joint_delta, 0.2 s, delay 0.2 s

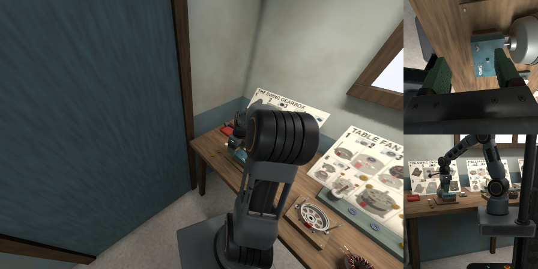R joints 26 12 115 0 53 -49, 413 -173 120, 0 0 -100, 38 -92 0, 69. Torso joints 396. Base. Camera 19 141 650, 70 -22 -68, -30 -95 0

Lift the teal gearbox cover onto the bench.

R578514534494451452500 B500500500
